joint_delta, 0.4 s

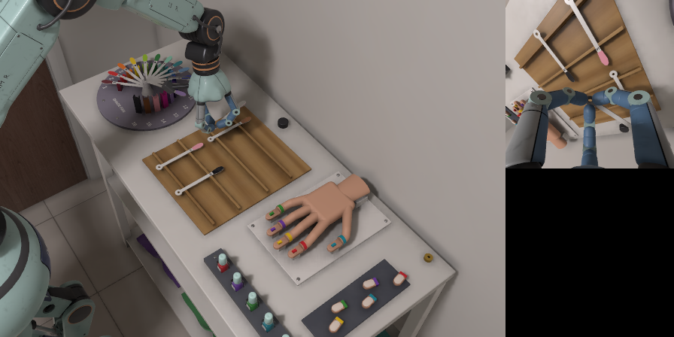R joints -8 39 89 -17 51 -9, 520 21 893, -7 -23 -97, 87 46 -17, 10, tips 0 -12 133, 11 7 133, -12 6 133. Torso joints 281. Base. Camera 78 -766 1829, 37 52 -77, 82 -57 0

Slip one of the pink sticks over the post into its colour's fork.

R394506491308626538490t500503498i495498497m505498497 B500500500
